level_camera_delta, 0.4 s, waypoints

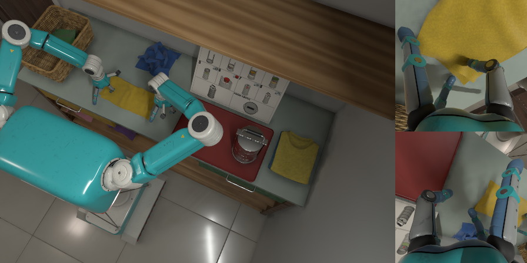R -146 1202 554, 1 100 0, -72 0 69, 44, tips 0 -29 123, 92 0 112, 0 29 124, -93 0 111. L -462 1310 706, -1 100 -1, 89 1 -45, 36, tips 0 25 123, 92 0 112, 0 -25 123, -97 0 108. Base. Camera 1330, 0 94 34, 100 0 0

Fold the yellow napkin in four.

R500500500t500499500i504500496m500500500r498500498 L501508499t500500500i504500496m500500500r500500500
